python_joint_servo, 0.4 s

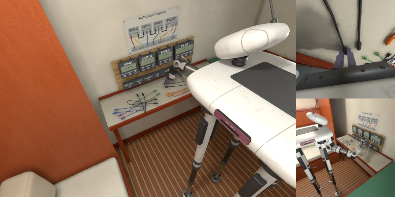R joints 57 71 -76 92 91 -80 -39, 811 -11 820, 16 47 -87, -94 33 1, 12. Torso joints 566. Base. Camera -188 524 1705, 69 -24 -68, -42 -90 -11
arm.servo_j([0.994, 1.247, -1.335, 1.614, 1.582, -1.402, -0.678])
arm.gripper.move(0.012)
torso.move(0.566)
base.move(0.000, 0.000, 0.000)

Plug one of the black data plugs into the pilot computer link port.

arm.servo_j([1.069, 1.329, -1.262, 1.747, 1.604, -1.439, -0.434])
arm.gripper.move(0.000)
